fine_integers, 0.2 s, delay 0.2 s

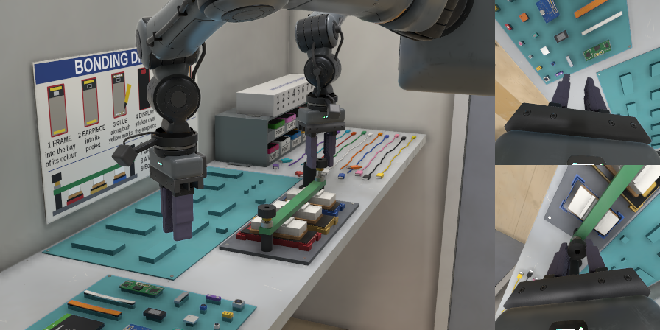R 308 -159 93, 0 0 -100, 69 72 0, 33. L 361 380 113, 0 0 -100, 82 -57 0, 30. Base. Camera -133 1186 476, 40 -87 -27, -91 -42 0
30810,-15905,9323,-11754,-29106,28,3260,36056,37983,11304,-27820,-14545,4,2958,0,0,0

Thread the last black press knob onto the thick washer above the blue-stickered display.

30821,-15904,8123,-11756,-29114,22,2689,36054,37983,11306,-27819,-14544,4,2958,9,-15,5
